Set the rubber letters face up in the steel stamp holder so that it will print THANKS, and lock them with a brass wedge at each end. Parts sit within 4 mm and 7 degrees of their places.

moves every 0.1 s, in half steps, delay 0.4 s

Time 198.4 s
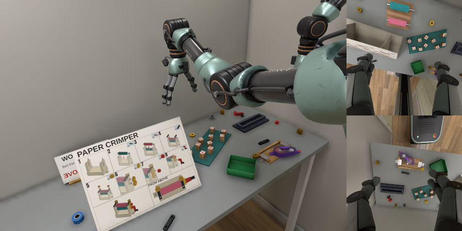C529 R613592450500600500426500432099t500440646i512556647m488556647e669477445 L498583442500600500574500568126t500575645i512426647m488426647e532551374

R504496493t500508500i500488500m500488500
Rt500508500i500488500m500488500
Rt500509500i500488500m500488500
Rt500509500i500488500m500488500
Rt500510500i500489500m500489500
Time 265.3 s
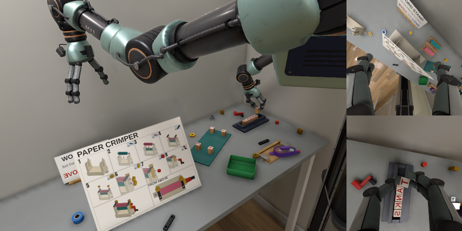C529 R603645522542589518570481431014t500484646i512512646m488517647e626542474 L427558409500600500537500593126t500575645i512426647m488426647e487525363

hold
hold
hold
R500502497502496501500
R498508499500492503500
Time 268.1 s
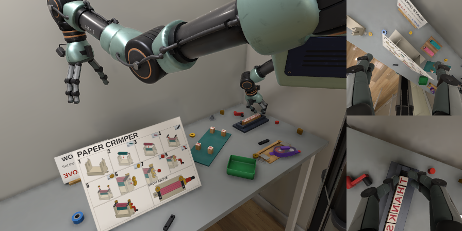C529 R605650521540589523577482439024t500478646i512517646m488522647e627544470 L427558409500600500537500593126t500575645i512426647m488426647e487525363

R601498402506512489500
R592502410506512489500
R584508419505512491500
R565514437504508493500
R544516456501504496500
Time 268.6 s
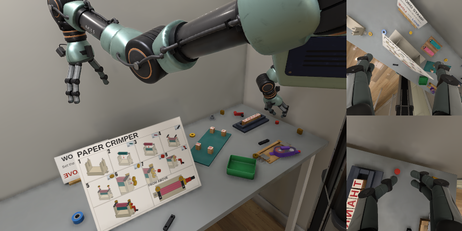C529 R628647499549584524569479431028t500477645i512522646m488522647e641533466 L427558409500600500537500593126t500575645i512426647m488426647e487525363

R523514475500502497500
R510510490
R503506497
R501502498
hold
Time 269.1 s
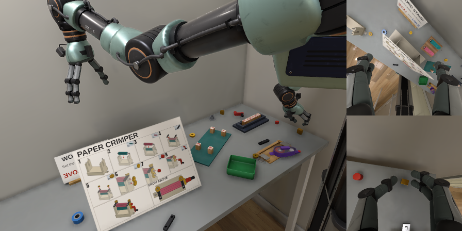C529 R643651485555581523564477426028t500477645i512522646m488522647e647535455 L427558409500600500537500593126t500575645i512426647m488426647e487525363

hold
R502504494
R504508493
R504514495
R501518498
R501524498
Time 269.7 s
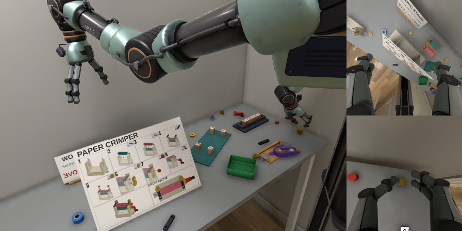C529 R643652485555580522563477426028t500477645i512522646m488522647e647536453 L427558409500600500537500593126t500575645i512426647m488426647e487525363

R501524496
R500518497
R500512497
hold
hold
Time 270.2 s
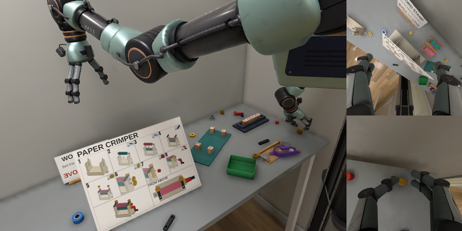C529 R644657484555580522563477426028t500477645i512522646m488522647e645542449 L427558409500600500537500593126t500575645i512426647m488426647e487525363

hold
Rt500504500i500495500m500494500
hold
Rt500504500m500494500
Rt500504500i500495500m500495499
Rt500504500i500496500
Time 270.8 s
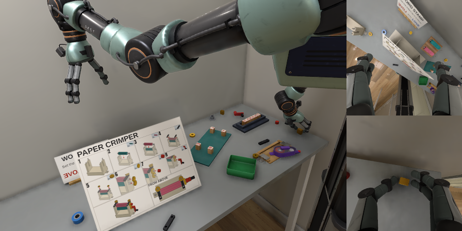C529 R643659484555580522563477426028t500477645i512522646m488522647e645544448 L427558409500600500537500593126t500575645i512426647m488426647e487525363

Rt500501500i500499500m500499500
Rt500509496i500494497m500491497
Rt500518491i500488494m500484493
Rt500521490i500485494m500481492
Rt500518492i500490496
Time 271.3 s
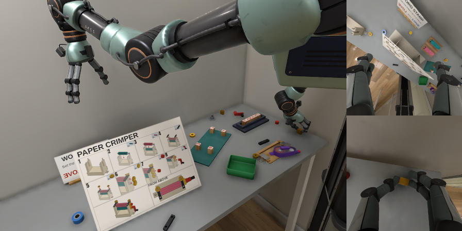C529 R643659484555580522563477426016t500482646i512515646m488516647e645544448 L427558409500600500537500593126t500575645i512426647m488426647e487525363

Ri500494498m500477490
Rt500514494i500498500
R501492498t500512495i500500501m500480492
R501478498t500510496i500502502m500481493
R494456501t500509497i500503502m500482494
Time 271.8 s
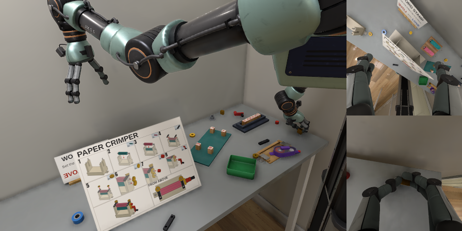C529 R643659484555580522563477426005t500488643i512501641m488518647e645544448 L427558409500600500537500593126t500575645i512426647m488426647e487525363

R482432506t500508497i500504501m500483494
R453428513500498500500t500507498i500504502m500485495
R414438523500496500500t500506498i500504501m500486495
R385458530500494500500t500505498i500504501m500487495
R374474537500494500500t500504498i500503501
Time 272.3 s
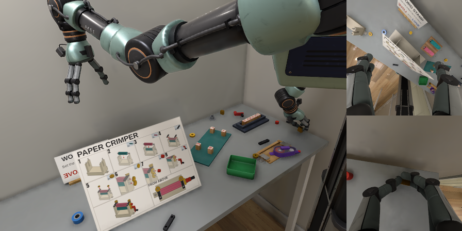C529 R643653485555580522563477426006t500487644i512502642m488517648e647536454 L427558409500600500537500593126t500575645i512426647m488426647e487525363

R369486537500494500500i500503501m500488496
R370494536500494500500t500506498i500501501m500487495
R373500535502492501500t500509497i500499500m500486495
R372504537502492501500t500510496i500498499
R380512533501494498500t500511496i500497499m500485494
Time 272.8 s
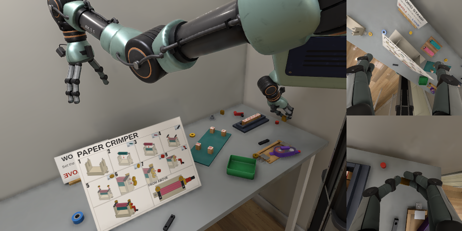C529 R617642493554581525567477429010t500484645i512507644m488516647e639540463 L427558409500600500537500593126t500575645i512426647m488426647e487525363

R396522529501494498500t500510496i500498499
R420530519
R456532510t500508497i500501500m500487495
R482526503502498501500
R497516500t500507498
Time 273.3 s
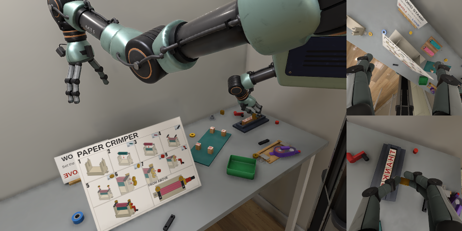C529 R585644502553580527570477433009t500485645i512506643m488516647e616563456 L427558409500600500537500593126t500575645i512426647m488426647e487525363

R501506498m500486495
R503502497t500508497
hold
hold
hold
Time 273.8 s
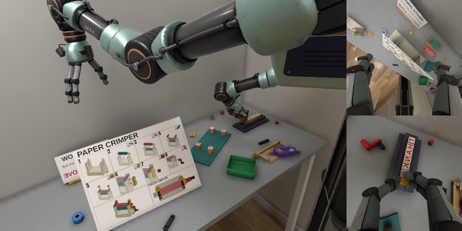C529 R576650505552580529572477434010t500484645i512507643m488516647e607568453 L427558409500600500537500593126t500575645i512426647m488426647e487525363

hold
hold
R502496501497496500500t500507498i500501501m500487496
R500498503496494499500
R500502503497496497500
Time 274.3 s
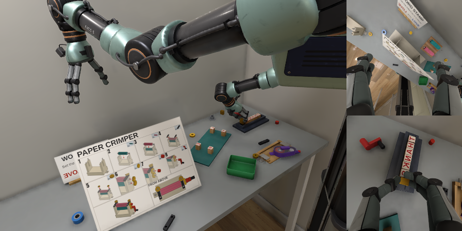C529 R576651505552580529572477434010t500484645i512507643m488515647e607568453 L427558409500600500537500593126t500575645i512426647m488426647e487525363

R501506498498498499500m500489495
R501506498t500506498i500501500m500490496
R504506498t500505498i500502500m500491496
R504506498t500504499i500503501m500492497
R503506500
Rt500506498i500500501m500490496
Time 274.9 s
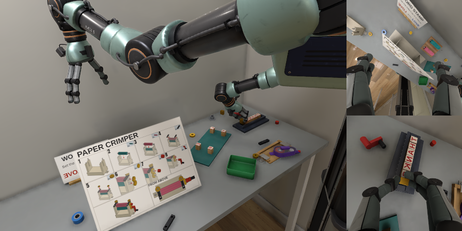C529 R576652506552581529573475437011t500484646i512508644m488515647e607568453 L427558409500600500537500593126t500575645i512426647m488426647e487525363

R501502498i500499499m500489496
hold
Rm500490497
Rt500507497i500499500m500489496
R503498497m500488496
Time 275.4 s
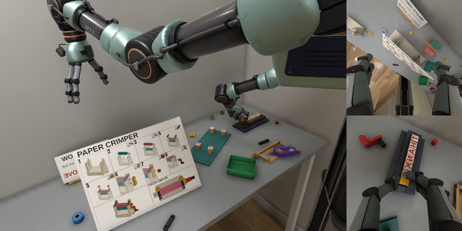C529 R576653506552580529573475437012t500484646i512510645m488515647e606568453 L427558408500600500537500593126t500575645i512426647m488426647e487525363

R503496497t500508497i500498500m500487495
R501496498
R501496498
hold
hold
Rt500507498i500501500m500488496
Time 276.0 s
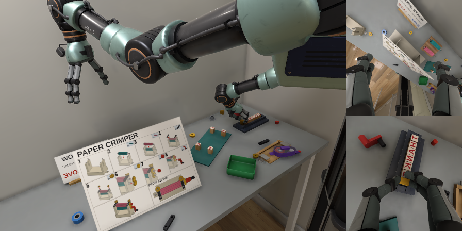C529 R576653506552581529573475437011t500484645i512508644m488516647e606568453 L427558409500600500537500593126t500575645i512426647m488426647e487525363

R503496497
hold
R503500497m500489496
Rt500507497
R500502497i500501501m500490497
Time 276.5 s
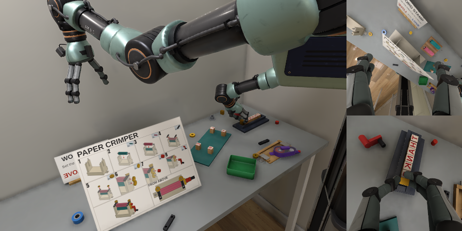C529 R576653506552581529573475437011t500484646i512508644m488515647e606568453 L427558409500600500537500593126t500575645i512426647m488426647e487525363

Rt500506498
Rt500506498m500489496
Rt500506498
Rm500489496
Rm500490496
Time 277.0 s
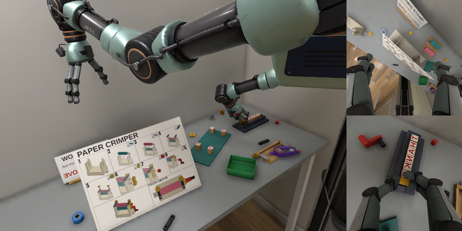C529 R576653506552580529573475437011t500484645i512509645m488515647e606568453 L427558409500600500537500593126t500575645i512426647m488426647e487525363

hold
R503502497t500504499m500492498
R503500497t500501500m500497500
Rt500499500i500501500m500501500
R503498497t500498500i500503500m500502500
R503496497t500496500i500504500m500503500
R501488498t500496500i500505500m500504500
R500480497t500495500i500508501
R500476497t500498500i500508501m500502499
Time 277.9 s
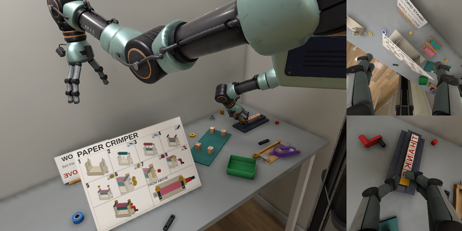C529 R576653506552581529573475437013t500483646i512509645m488517648e606568453 L427558409500600500537500593126t500575645i512426647m488426647e487525363

R503478497i500506501
R503484497
hold
R501496498
hold
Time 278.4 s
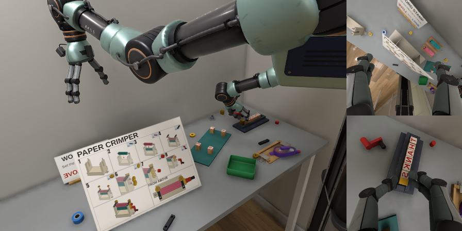C529 R576650506552581529574475437025t500478646i512518646m488521647e609567454 L427558409500600500537500593126t500575645i512426647m488426647e487525363

hold
R500494497499502504500t500505500i500496501m500495500
R500490497494506511500
R500492497489514522500t500505500i500496500m500495500
R501496496484524536500t500505500i500494500m500495500
R501498496482530547500t500505500i500494500m500495500
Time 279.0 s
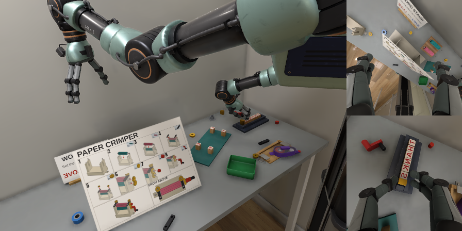C529 R576648506551581528573476437024t500479646i512520646m488520647e610566455 L427558409500600500537500593126t500575645i512426647m488426647e487525363

R501498496481532552500t500505500m500495500
R501502493484530551500t500505500i500494500m500495500
R501502493488528547500t500505500i500494500m500495500
R499502494492520535500t500505500i500494500m500495500
R500502497497512523500t500505500i500495500m500495500
